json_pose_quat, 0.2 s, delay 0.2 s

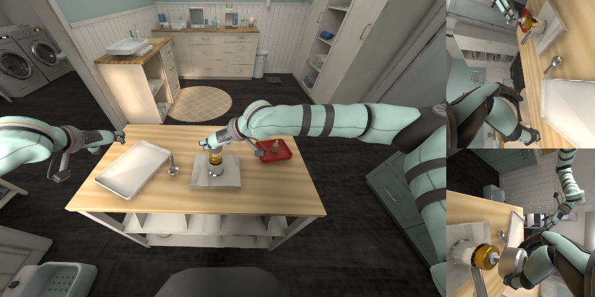R 507 22 990, 57 16 -80, -27 96 0, 47, tips 12 10 104, 18 69 105, 3 69 105. L 491 361 1003, 43 38 -82, -66 75 1, 59, tips 13 -4 104, 18 -75 106, 3 -75 105. Camera 153 1 1352, 68 -1 -73, -1 -100 0
{"right": {"position": [0.507, 0.022, 0.990], "rotation": [0.310, -0.127, 0.941, 0.041], "gripper": 0.047, "thumb": [0.012, 0.010, 0.104], "index": [0.018, 0.069, 0.105], "middle": [0.003, 0.069, 0.105]}, "left": {"position": [0.491, 0.361, 1.003], "rotation": [0.279, -0.335, 0.893, 0.108], "gripper": 0.059, "thumb": [0.013, -0.004, 0.104], "index": [0.018, -0.075, 0.106], "middle": [0.003, -0.075, 0.105]}}

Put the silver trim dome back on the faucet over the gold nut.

{"right": {"position": [0.506, 0.021, 0.986], "rotation": [0.305, -0.127, 0.943, 0.044], "gripper": 0.032, "thumb": [0.015, 0.043, 0.095], "index": [0.017, 0.047, 0.101], "middle": [0.003, 0.056, 0.102]}, "left": {"gripper": 0.060, "index": [0.018, -0.076, 0.106]}}
